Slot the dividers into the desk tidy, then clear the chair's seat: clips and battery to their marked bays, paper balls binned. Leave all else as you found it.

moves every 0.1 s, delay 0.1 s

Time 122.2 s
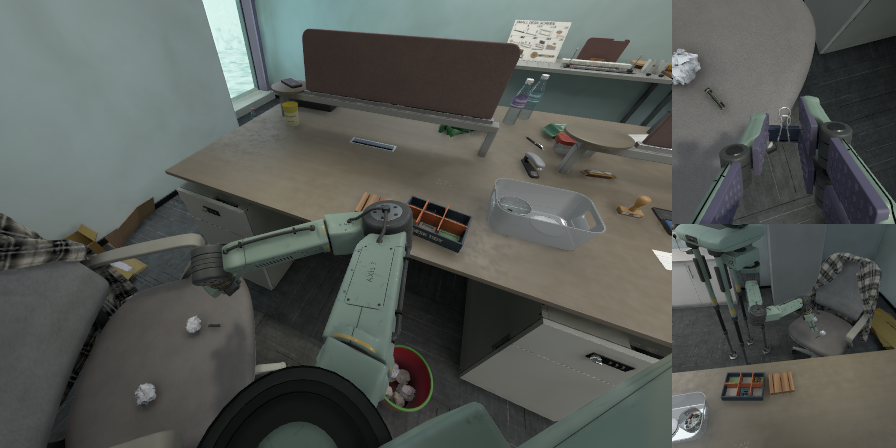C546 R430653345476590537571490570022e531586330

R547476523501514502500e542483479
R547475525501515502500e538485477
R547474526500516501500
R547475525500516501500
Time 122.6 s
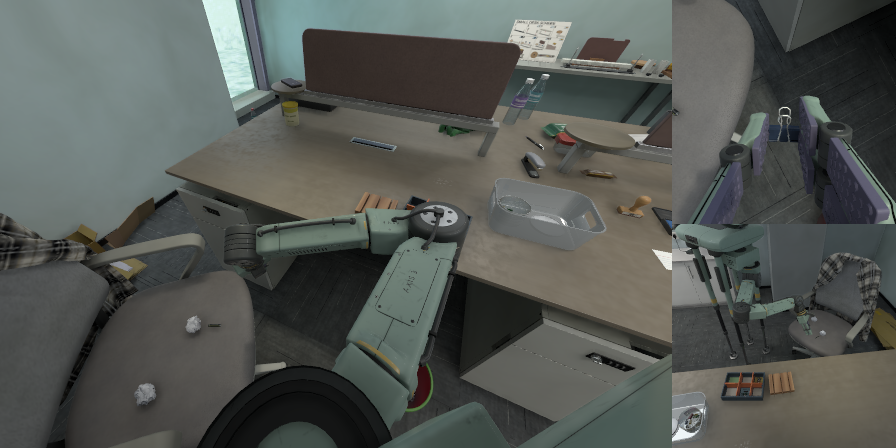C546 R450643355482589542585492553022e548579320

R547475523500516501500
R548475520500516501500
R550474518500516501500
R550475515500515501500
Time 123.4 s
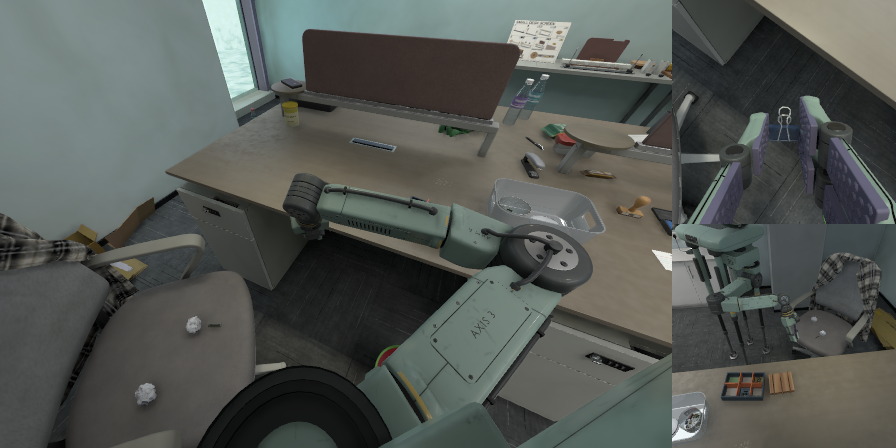C546 R490623367498589546599496513022e571569296

R554491515499513501500
R555496518499513501500
R555500519498512501500
R556501520498512501500e508502484
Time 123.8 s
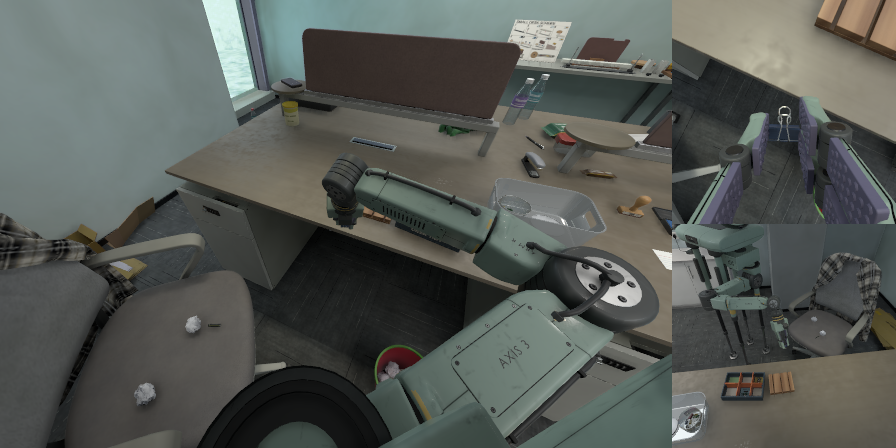C546 R513620374504590544600498495022e576569286

R556501520499512501500e505500488
R554501519499512500500e504501491
R554502519499512500500e503504494
R555501520500512500500e502503496
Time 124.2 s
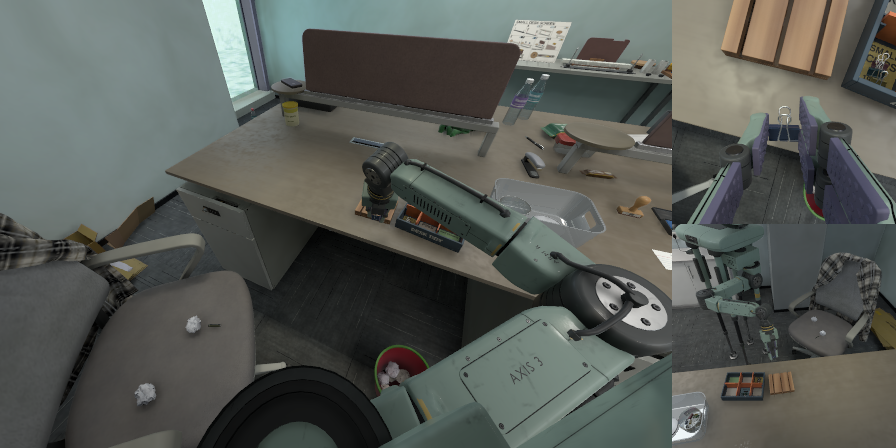C546 R536621383510591540598499478022e578571282

R556500520500512500500e501501498
R556500520500512500500e499499502
R556501520500512500500
R555501519500511500500
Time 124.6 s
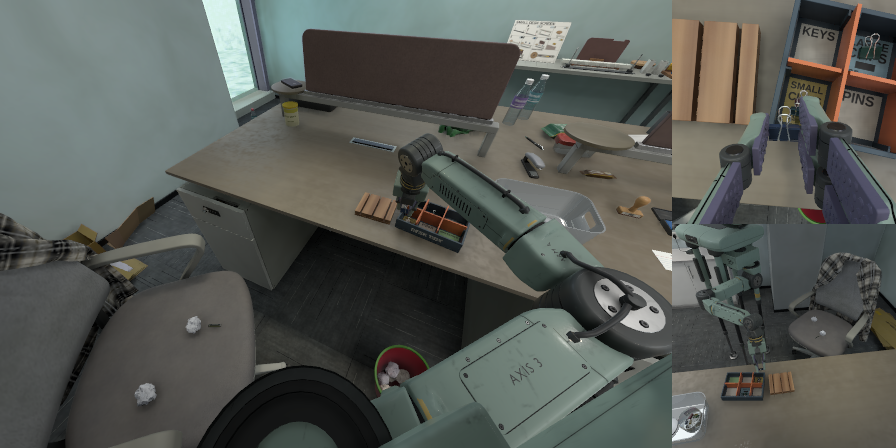C546 R560622391516592537592500461022e578571282

R552500519501511500500
R549500518501511499500e495501511
R537501514501508499500e495498511
R524500509500505499500
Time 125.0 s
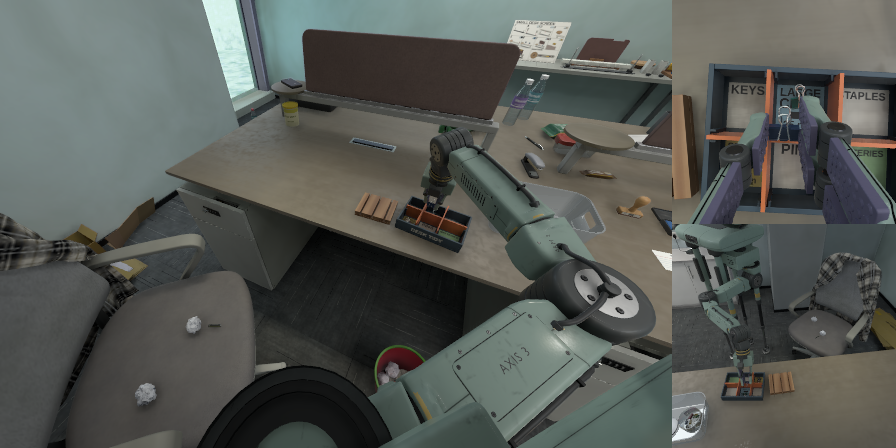C546 R581622398521592534585500448022e576572287

R512500505500503499500
hold
hold
hold
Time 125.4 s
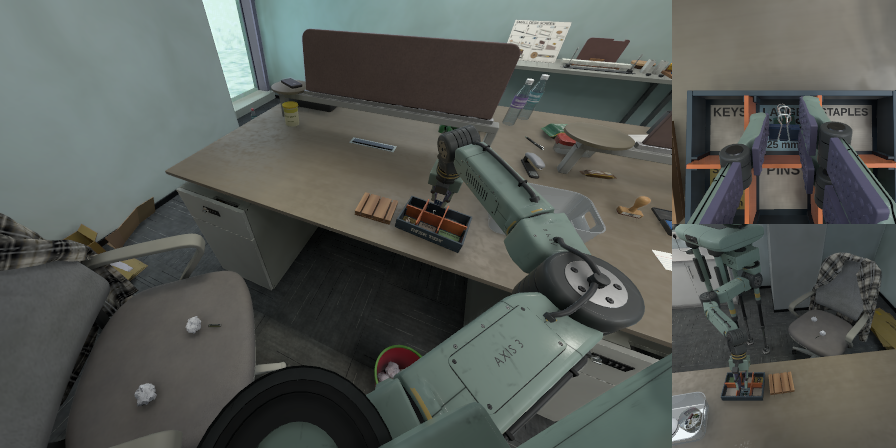C546 R583622399522591534584500446022e575572288

R499503500
R499507500
R500513500
R500517500
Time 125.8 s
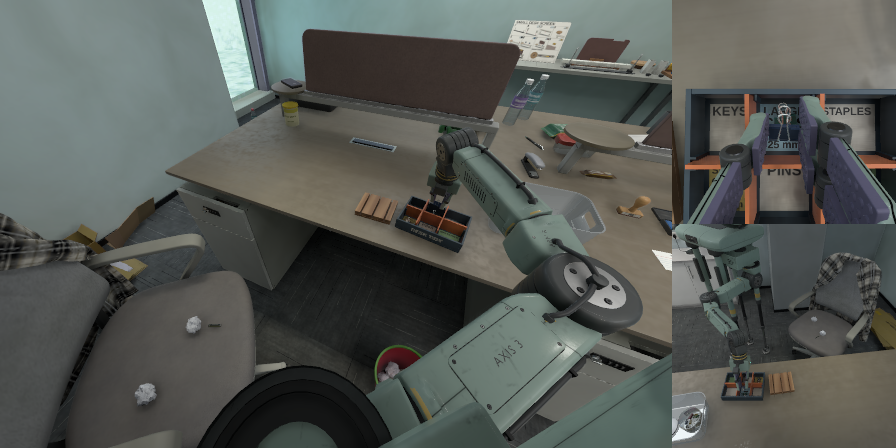C546 R583626399522591534584500446022e575574288

R500519500
R500518500
R500514500
R500509500
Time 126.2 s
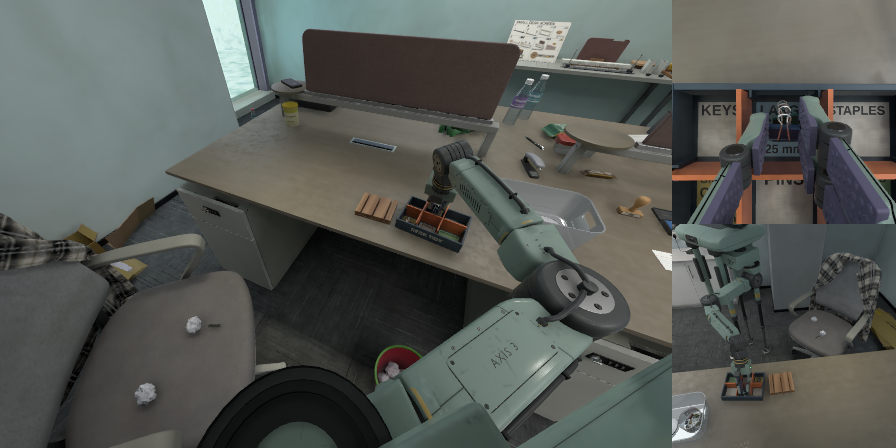C546 R583632399522591534584500446022e575578288

R500504500
hold
hold
hold
R500500500500500500510
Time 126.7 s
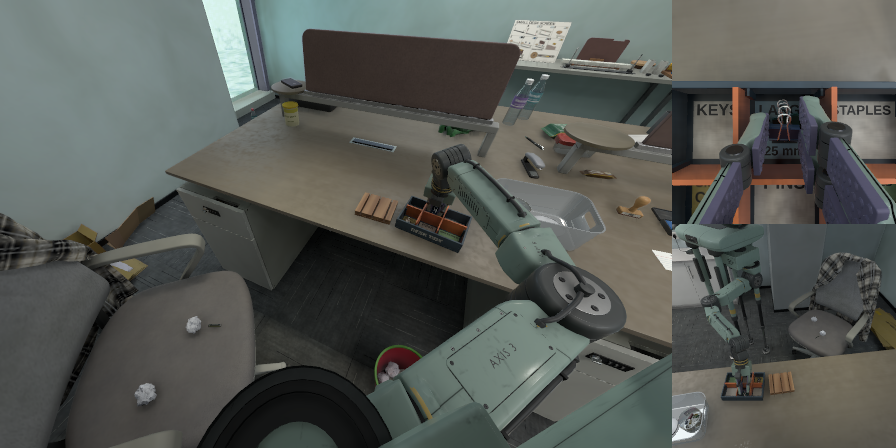C546 R583633399522591534584500446022e575578288

R500500500500500500505
hold
hold
hold
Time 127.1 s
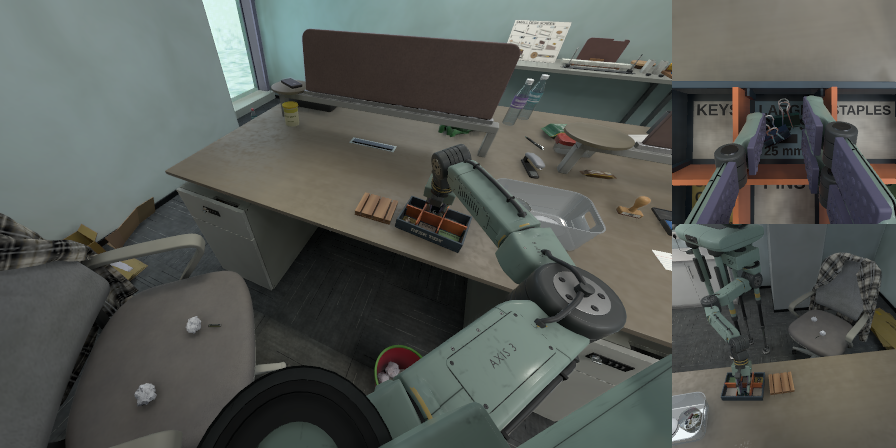C546 R583633399522591534584500446027e575578288

hold
R500493500
R500485500
R500479500e500488498
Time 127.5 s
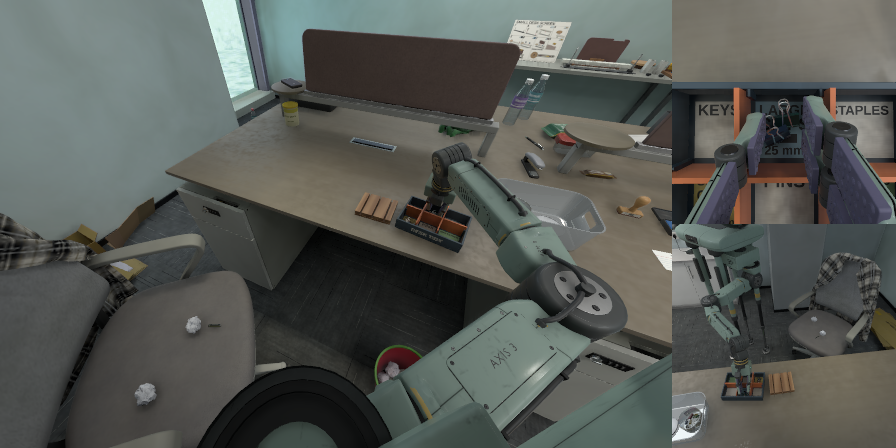C546 R583630399522591534584500446027e575577288

R500479499e500486498
R503486496
R505495493
R506502493
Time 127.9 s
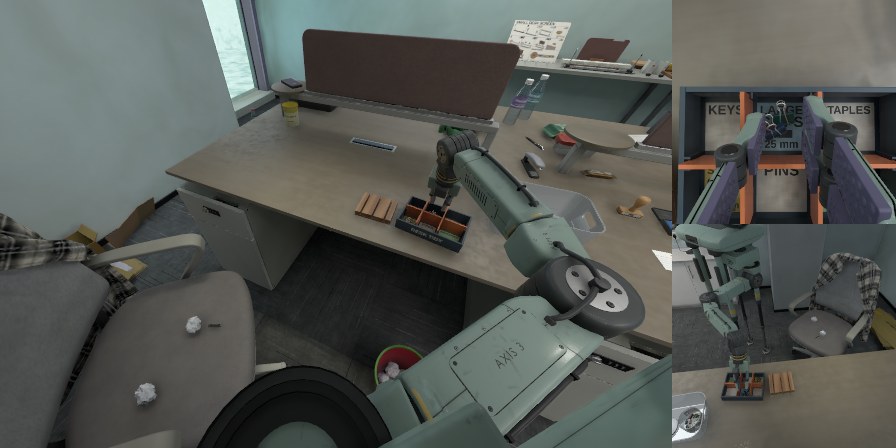C546 R584624398522591534584500446027e576573287

R505506495
R502511497
R500513499
R500509500
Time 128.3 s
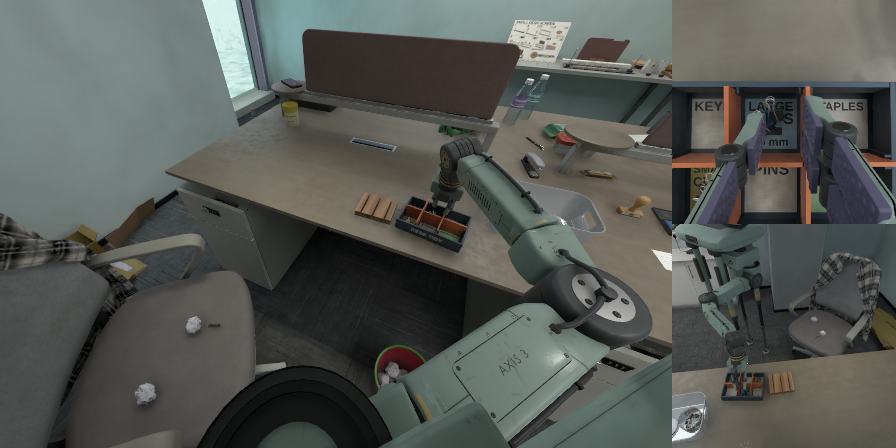C546 R585628396522591534584500446027e577575285

R500505500
R500505500500500501500
hold
R500504500
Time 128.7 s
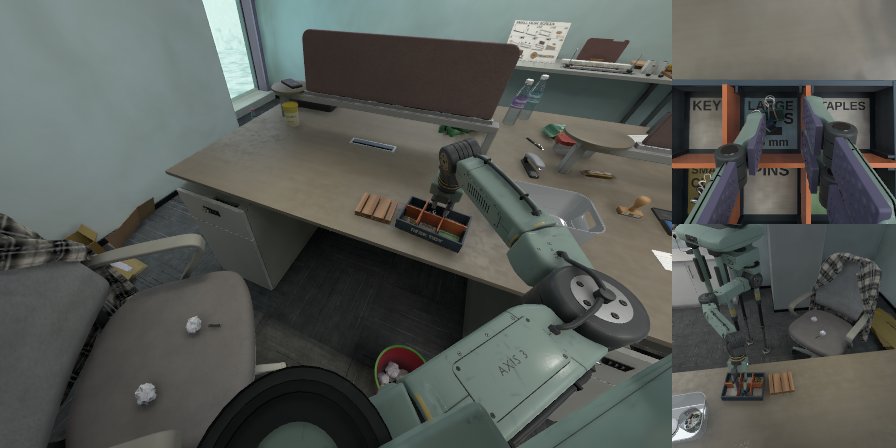C546 R585628396522591534584500446027e577575285

R500501500
R499498501
R494497504
R489497506
R486498508
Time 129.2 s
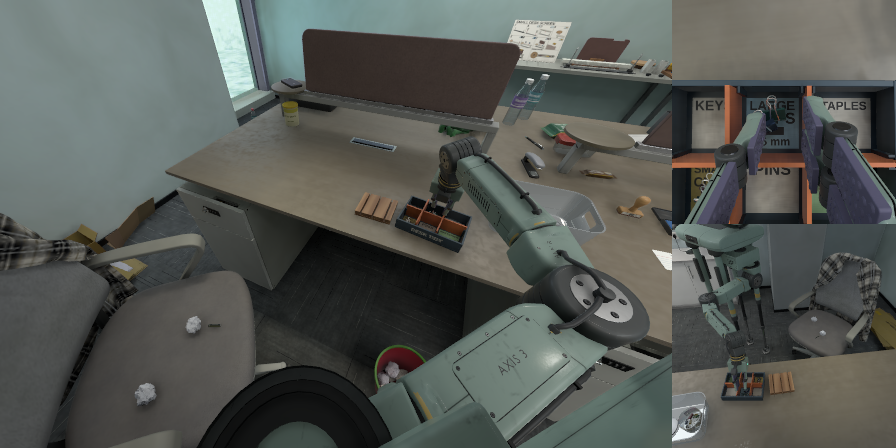C546 R583627397522591534584500446027e576575286

R486499507
R491503505
R497507502
R500509500e500500500
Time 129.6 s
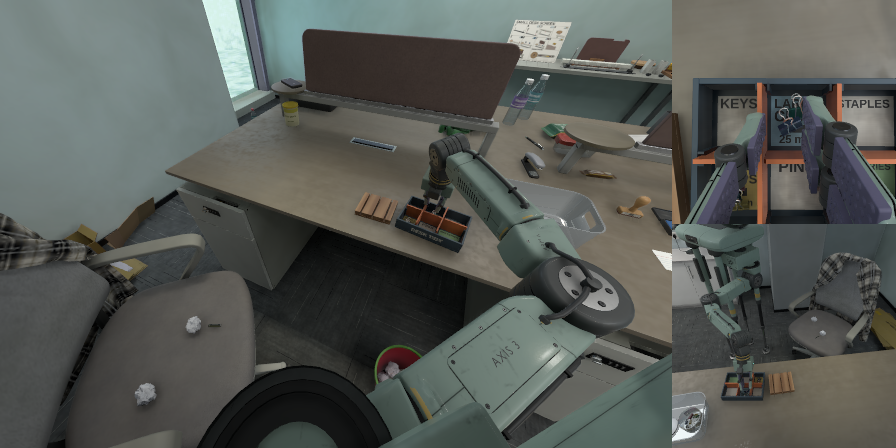C546 R579627400522591534584500446027e575576289

R500509500
hold
hold
hold
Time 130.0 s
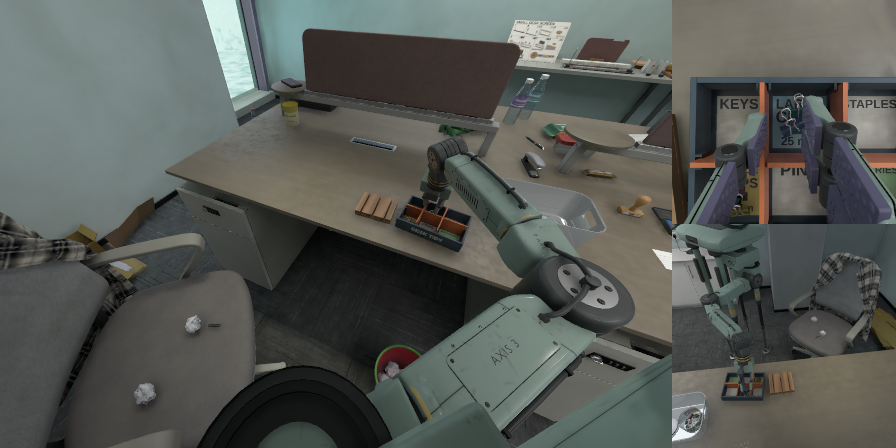C546 R579628400522591535584501446027e575575289

hold
R501502499
R500498500
R496497503
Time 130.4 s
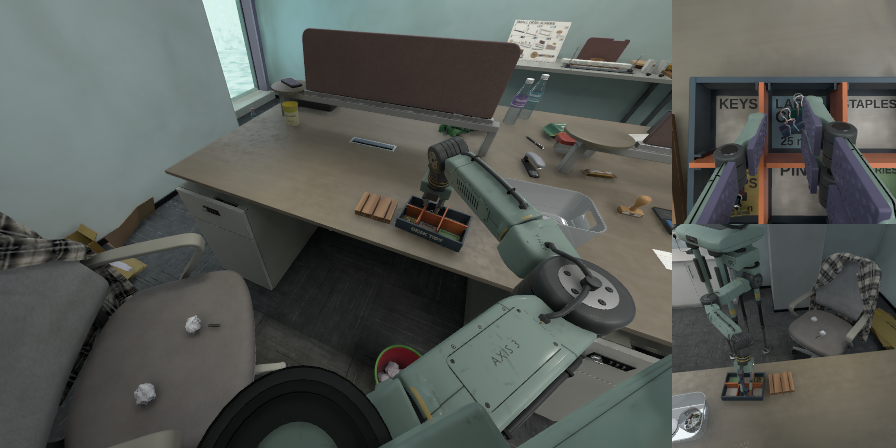C546 R579628400522591534584500446027e575574288

R491495505
R491490504
R492485501500499500500
R486480497500496500500
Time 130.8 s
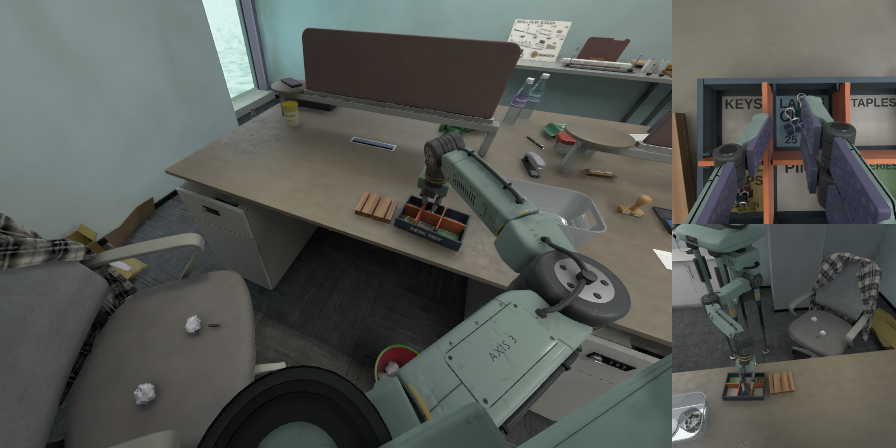C546 R576624400522591534585500447026e574573290

R475479492500493500500
R462485486500490499500e505490488
R454494481500488499503e506493487
R449499480500486499500e505497489
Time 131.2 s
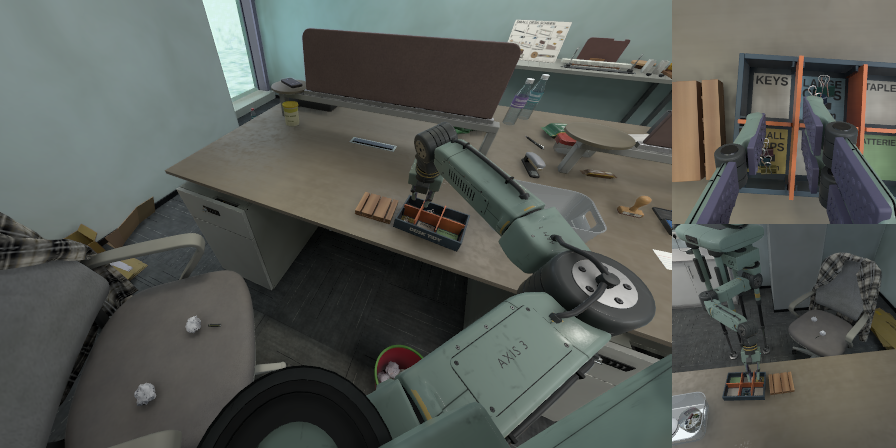C546 R562619395518591537591499458028e576570286

R447500479500486499500e504499491
R447500479500486499500e502499495
R446499479500486499500e501497497
R448499480500486499500e499497501
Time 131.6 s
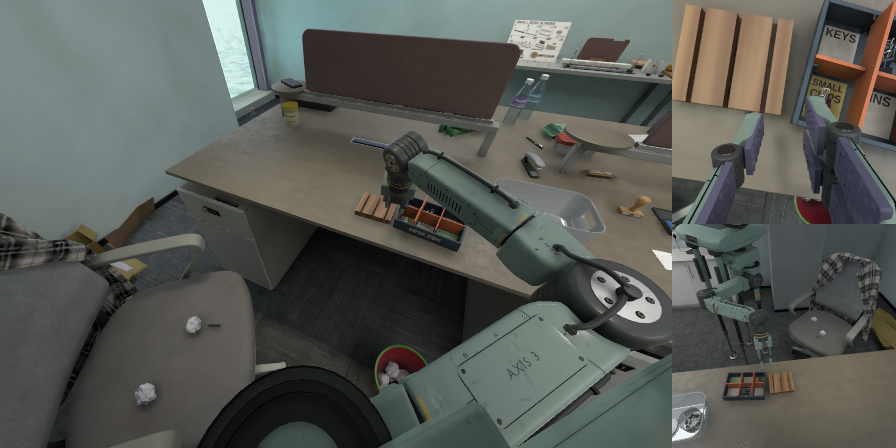C546 R540619386513590541597497477030e577569283

R447499480501486498500e498498504
R447500480501486498500e498498505
R447500480501486498500e496498509
R448500480501486498500e494497512
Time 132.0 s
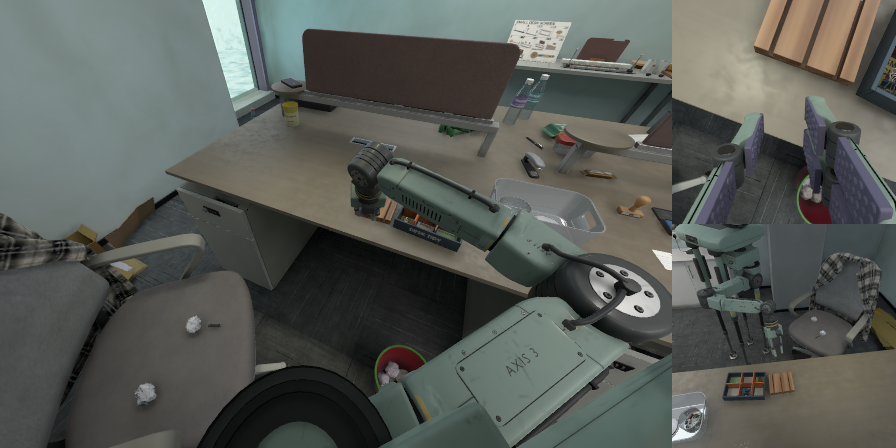C546 R517619378507589545600493497030e576568286

R447501480501486498500e492495515
R449507483501486498500
R450514485500485498500
R451521487500483498500
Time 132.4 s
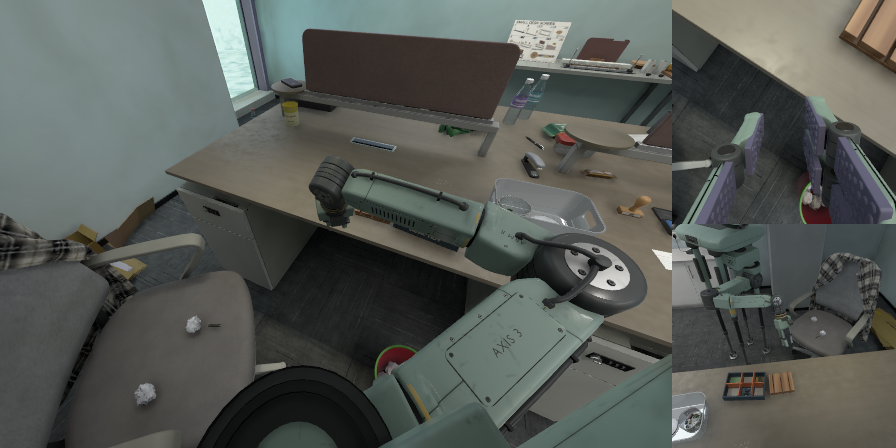C546 R496622370501588547598490518030e572567294

R452525488500482497500
R453528486500482497500
R454528484499483497500e482508526
R455528483500483497500
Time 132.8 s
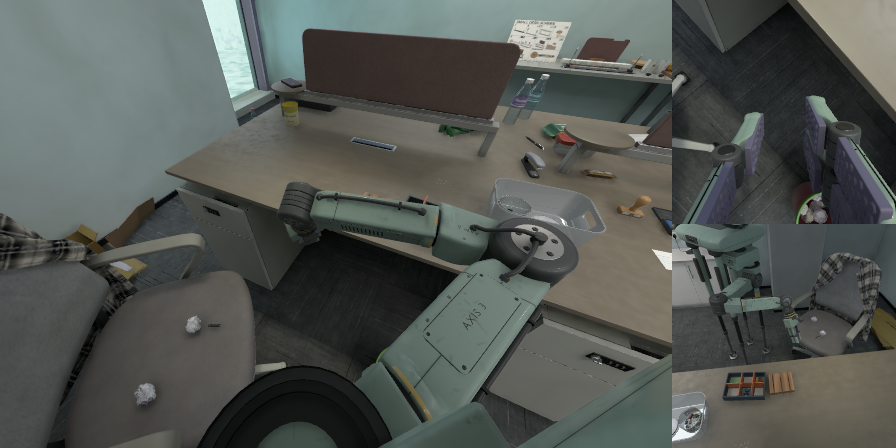C546 R475633364493589546589485543030e564571305

R456527481500482497500
R456529478500481497500
R457529477500482497500
R458529476499482497500
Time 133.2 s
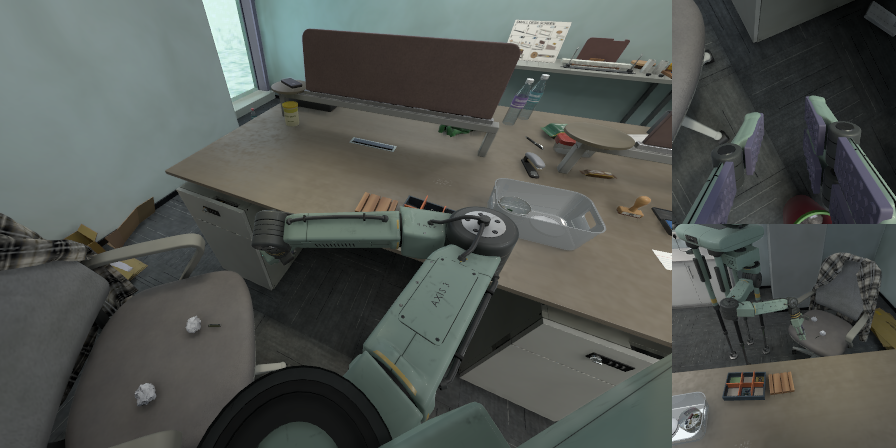C546 R457645356486589543574481564030e554577316

R458529477497482497500
R458530479495482496500
R458530481494483496500
R459529483493483496500
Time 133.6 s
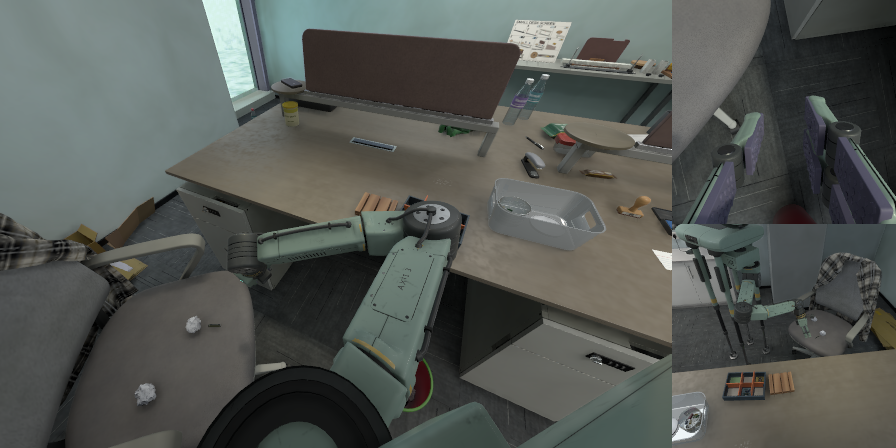C546 R439658347481592533555482582030e539582326

R458530482493482497500
R458530482493482498500
R459530482493483498500
R458530483494483499500
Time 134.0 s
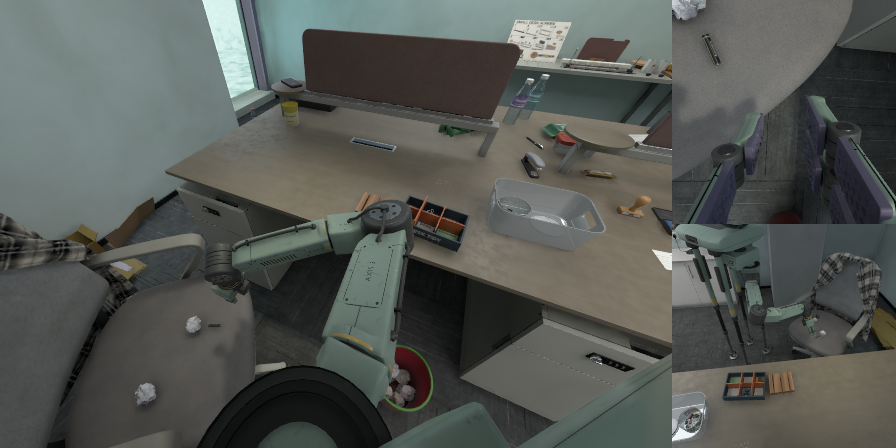C546 R419672339479596516528490596030e522589333

R459529483494483499500
R460529483494483500500
R462526484494484501500
R471520488496488501500
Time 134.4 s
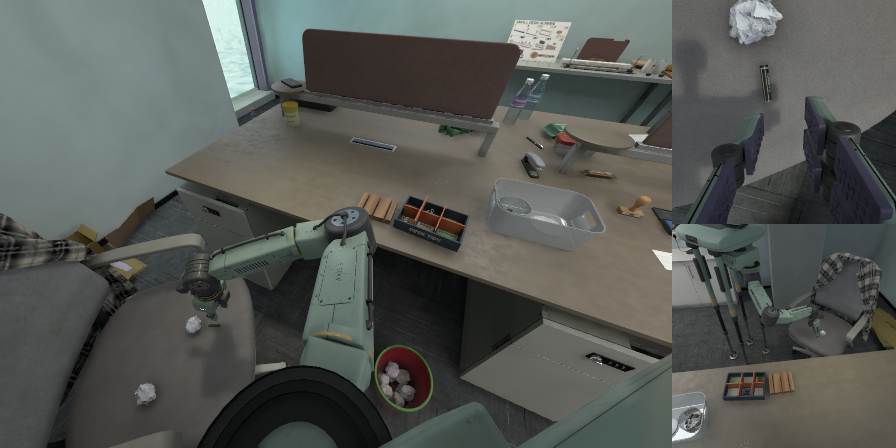C546 R404683332477597504507497600030e505597336

R482512493498492501500
R492506496499496501500
hold
hold
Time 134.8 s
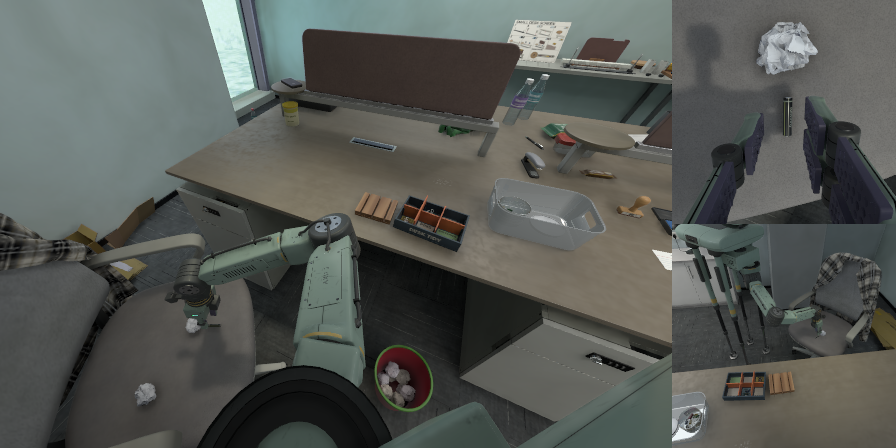C546 R399686330476597500499500600030e500599336

R500500501
R500501501500500500496
R500505501
R500509501
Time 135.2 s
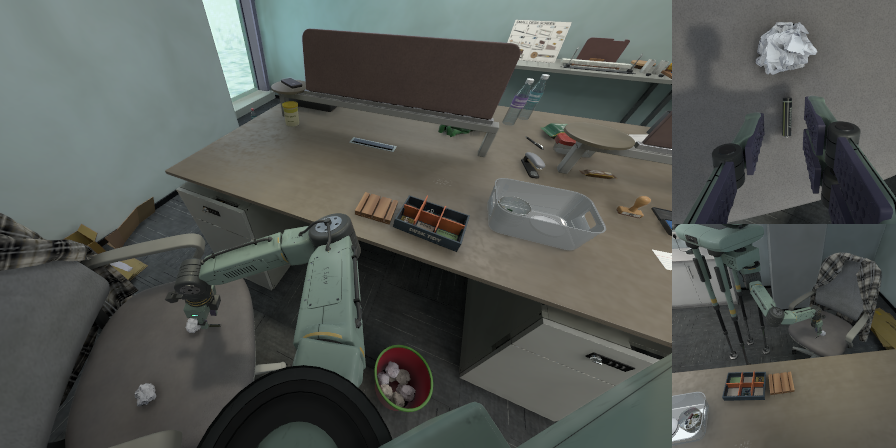C546 R400687330476597500499500600026e500600336

R500516502
R500522502
R500522501
R500519501
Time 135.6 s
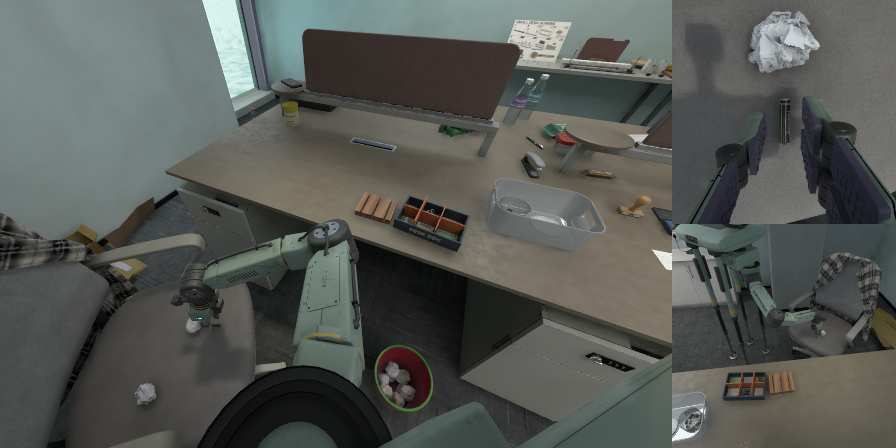C546 R400695331476597500499500600026e499604334

R500514500
R500508500
R500504500
hold
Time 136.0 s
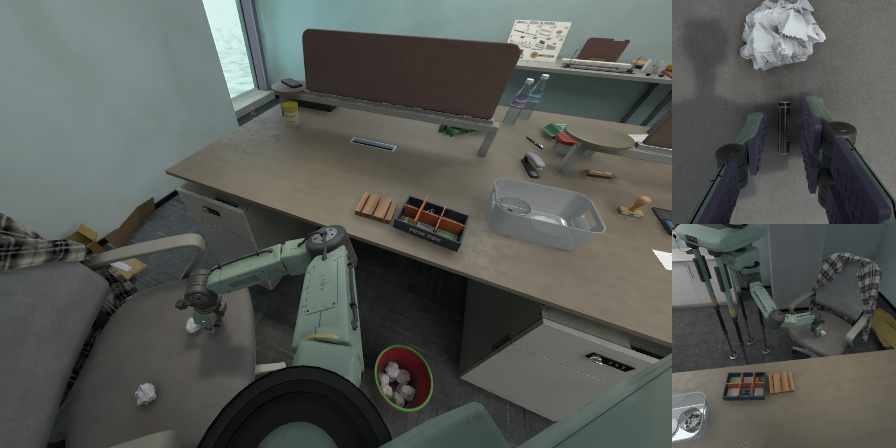C546 R400699331476597500499500600026e498607334

hold
R500500500500500500474
hold
hold
hold
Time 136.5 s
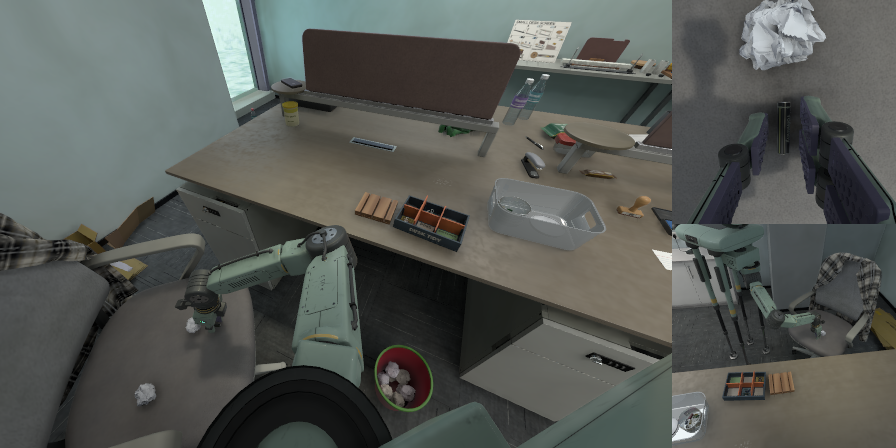C546 R400699331476597500499500600017e498607334

hold
hold
hold
hold
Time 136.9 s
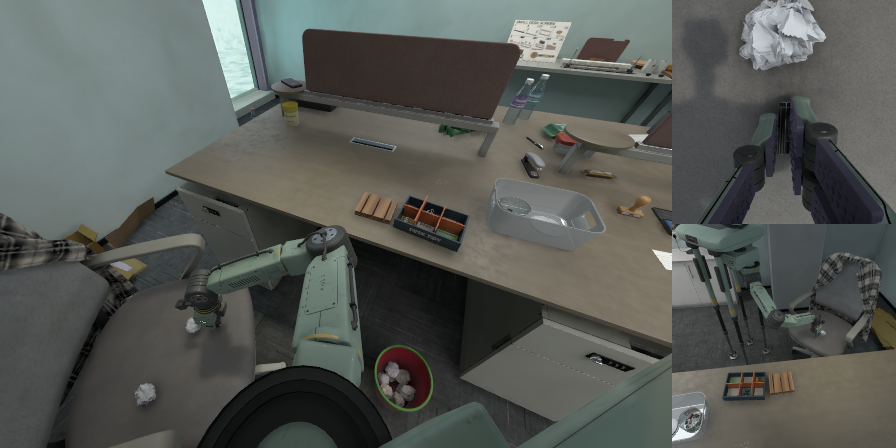C546 R400699331476597500499500600008e498607334

hold
hold
R500494500e500493502
R500486500
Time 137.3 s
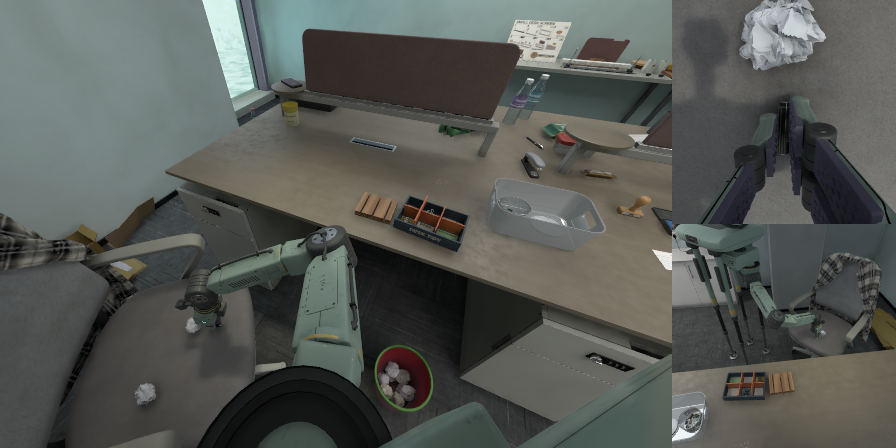C546 R400699331476597500499500600008e498606334

R503475501
R508467502501502500500
R519463505502507499500
R530465507503511499500
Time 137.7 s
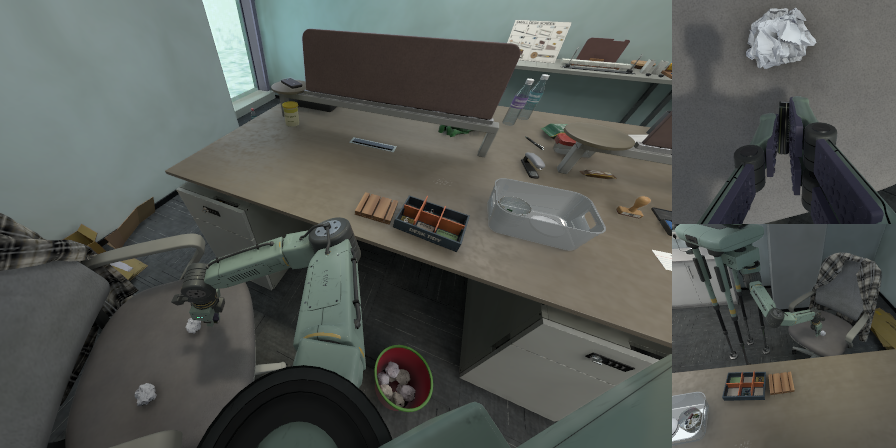C546 R402688332476597502501498600007e504599335

R539465510505515499500
R543467511505516499500
R547467512506517500500
R547468512506517500500
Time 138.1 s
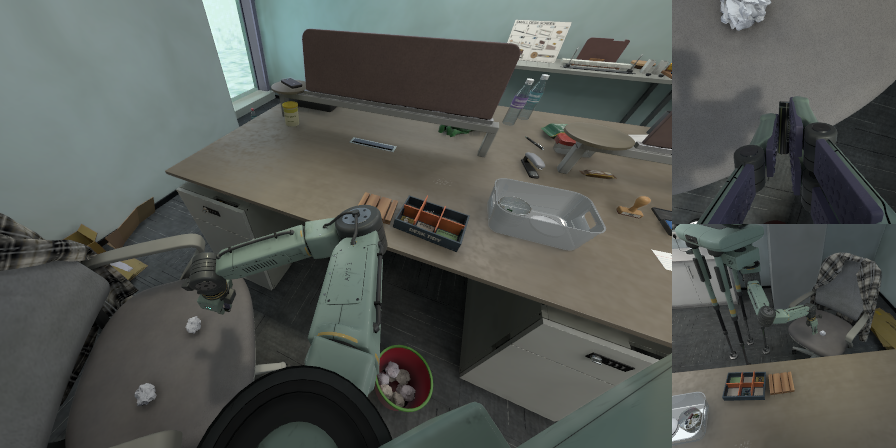C546 R421672337478596516526490596007e522589333

R545468512506516500500
R545467512506516501500
R545468512506516502500
R546468512506517503500
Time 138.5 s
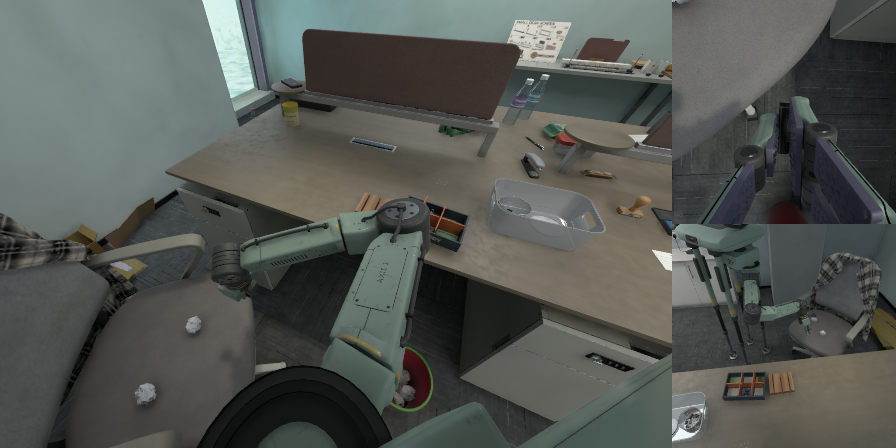C546 R438659341481594527545484588008e540581326

R545468512506516503500
R545467513506516503500
R544467515505517503500
R544467517503518503500
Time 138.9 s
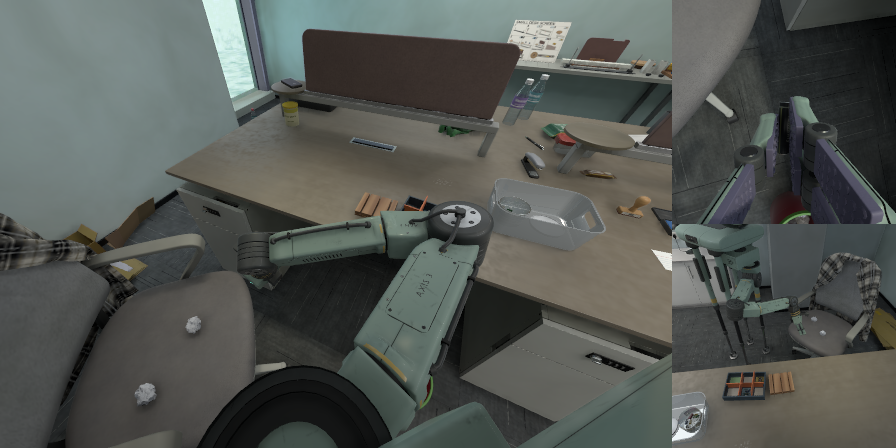C546 R459644347485590541568479570007e557573313

R544468517501517502500e527480468
R545468517500518502500e524480468
R544469515499518502500e521483469
R545469513500518502500e521485467
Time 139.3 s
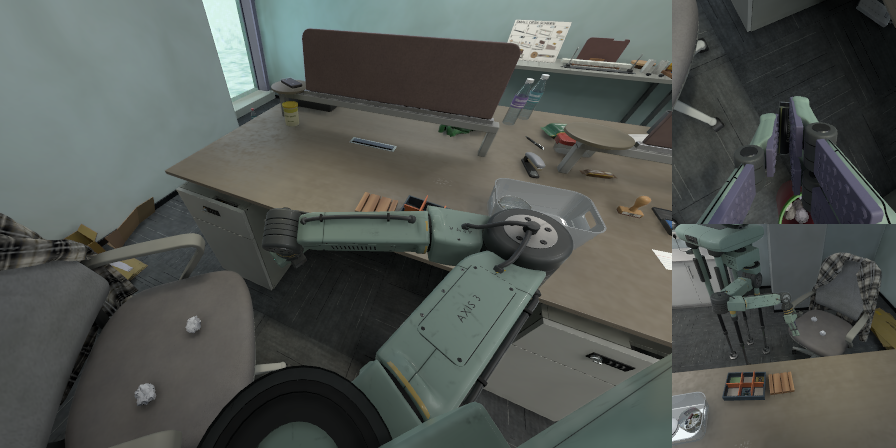C546 R478630354493590544584482551007e568566299

R546468511500518502500
R547468509500518502500
R547469507500517502500
R547471505501517502500
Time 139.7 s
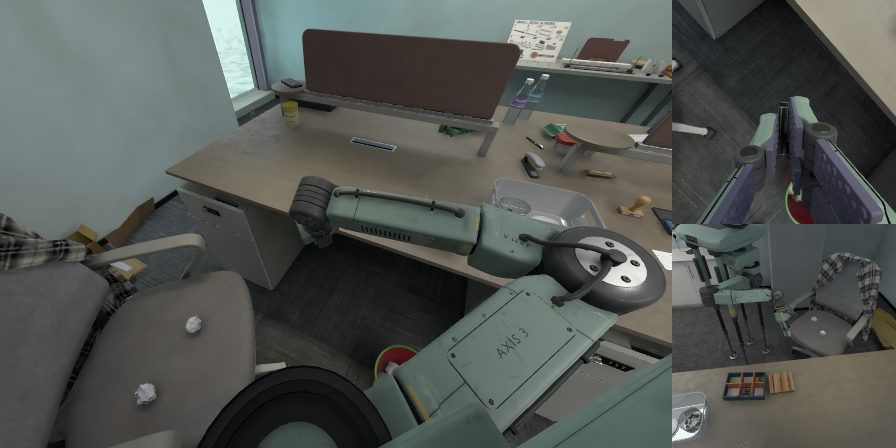C546 R497617357501589545595485528007e575561285

R550475506501517502500e512491466
R550483507501516502500e510495469
R553491510501515502500e509501471
R555497511501514502500e508506474
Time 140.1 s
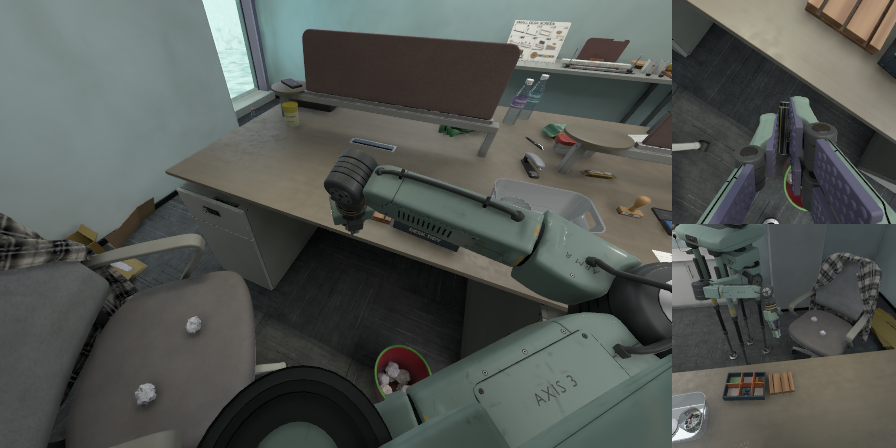C546 R519608360508589545599488504007e580559271

R555500512502514501500e507508478
R556501513502514501500e505507482
R556501513502514501500e504505484
R555501513503514501500e504506485
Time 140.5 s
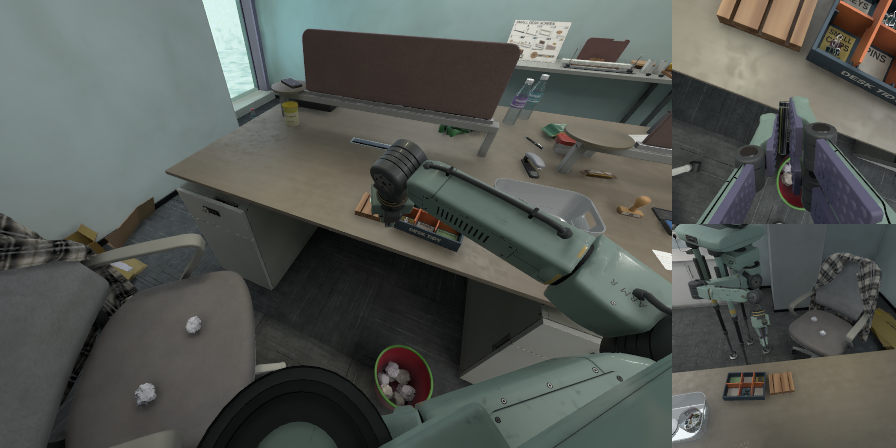C546 R539609365514588544599491487007e582562263

R556501513503514502500e503507488
R556501513503514502500e502506492
R555500513504514501500e502507494
R556500513504514501500e502508496
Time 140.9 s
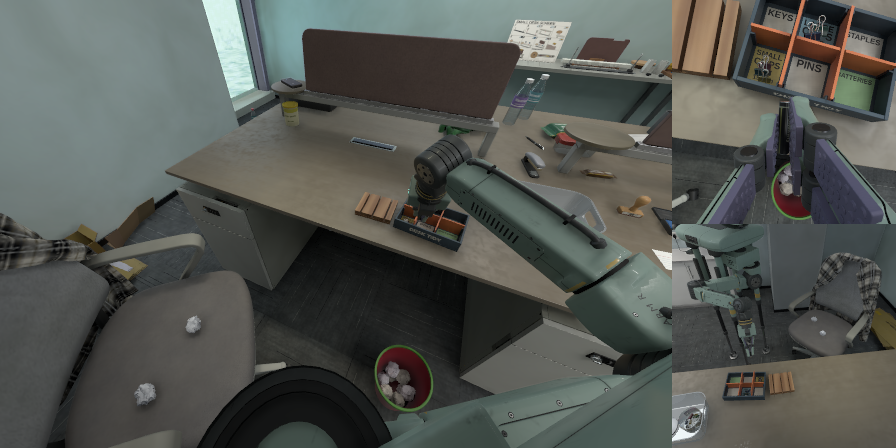C546 R563609370521587544594495467007e583565259

R553501512504513501500e501507500
R551501512504512501500e500504503
R537500509503509501500
R525499506502506500500
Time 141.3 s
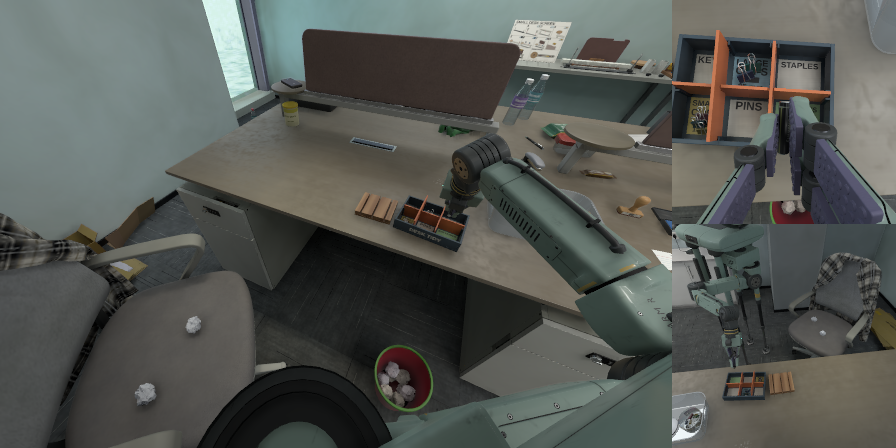C546 R587609376527586544586500449007e583567260

R511500503502503500500
R503500501
hold
hold
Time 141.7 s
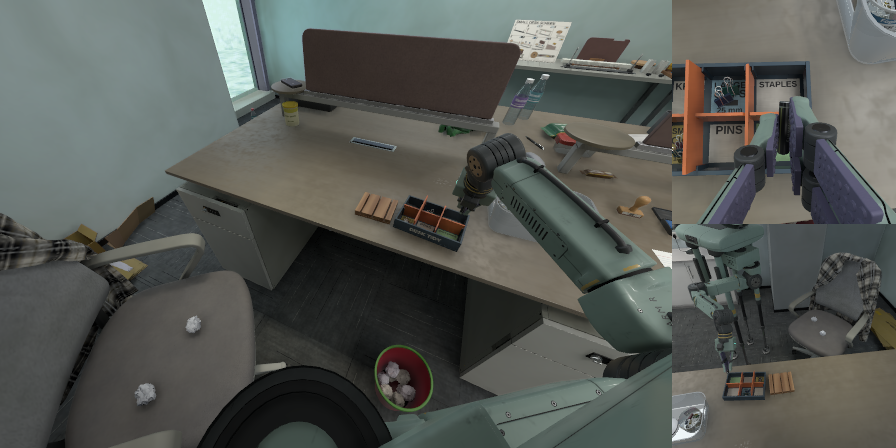C546 R590609376528585545585500447007e584568260

R495502508499500500500
R489505517
R479509530497499501500
R472511540497499502500e489501545
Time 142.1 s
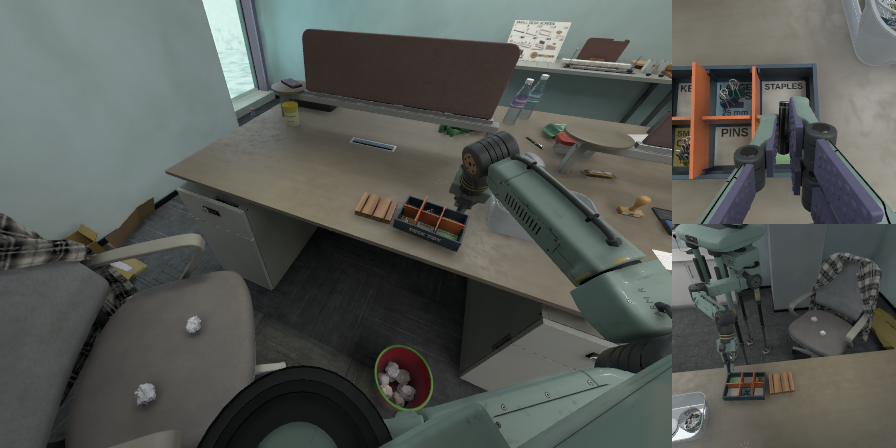C546 R587611381528585544585500447007e582569268

R467513546496499502500e484501552
R469513545497499502500e481503551
R474516537498499502500e483506540
R482517526499499501500e487508528
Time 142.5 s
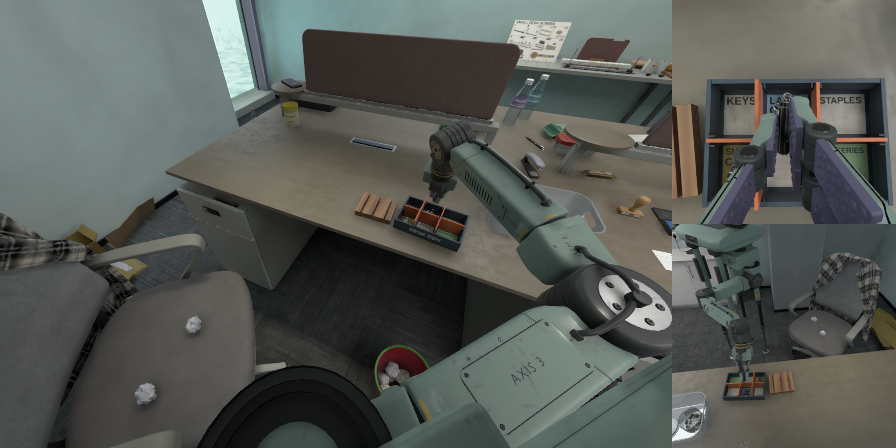C546 R574616400524589539585500448007e575570288

R491514513e494506512
R497512504
R501510500
R501510500
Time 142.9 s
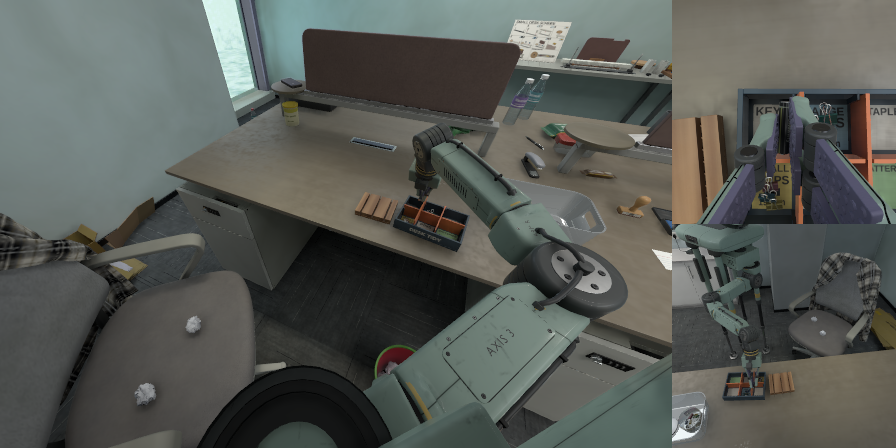C546 R570622404523589539586500449007e573572292

R500511500
R500511500
R501512499
R501512499
